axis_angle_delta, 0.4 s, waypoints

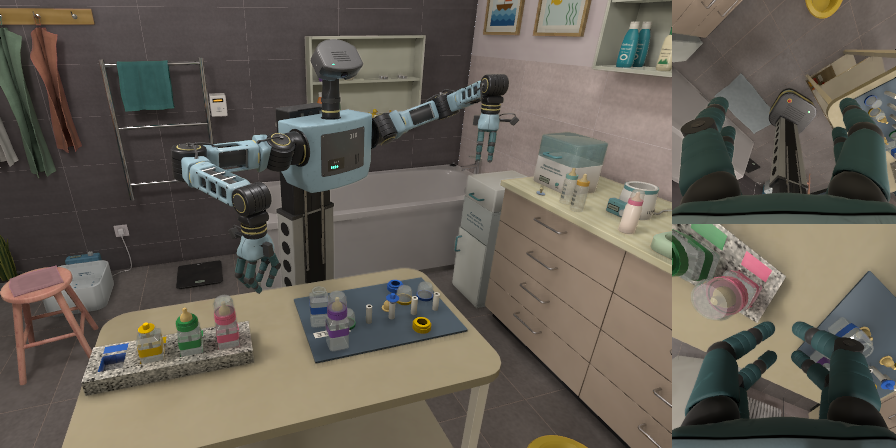R 362 -505 189, 0 -1 -100, -17 99 -1, 17, tips 19 -17 131, 19 16 130, -19 16 130, -19 -16 130. L 428 364 369, 0 0 -100, 52 -86 0, 112, tips 19 66 131, 19 -66 131, -19 -66 131, -19 66 131. Base. Camera 1149 -941 757, -68 60 -42, 66 75 0

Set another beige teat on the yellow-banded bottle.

right position: 3.9 13.8 -2.8; rotation: 0.01 0.00 1.00 57.9; gripper: 2.0; thumb: 0.0 -0.1 0.1; index: 0.0 0.2 0.1; middle: 0.0 0.2 0.1; ring: 0.0 -0.2 0.1
left position: 0.0 0.0 0.0; rotation: -0.94 -0.34 0.01 0.1
base: 0.0 0.0 0.0
